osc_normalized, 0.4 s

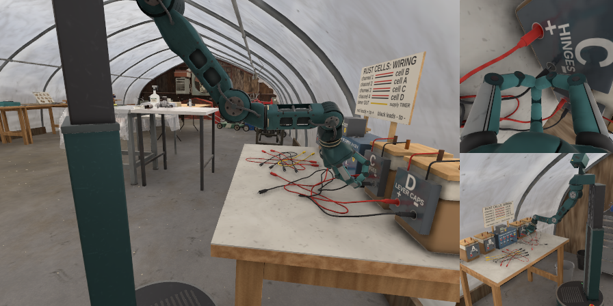R 561 -354 66, 41 -52 -75, -23 -85 47, 1, tips 0 -10 138, 6 3 134, -9 5 138. Base. Camera -135 -694 327, 52 81 -25, 84 -54 2

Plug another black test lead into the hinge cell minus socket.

[0.053, -0.046, 0.012, 0.000, 0.000, 0.000, 1.00, 0.000, 0.013, -0.010, -0.011, -0.012, -0.017, 0.013, -0.007, -0.017, 0.000, 0.000, 0.000]
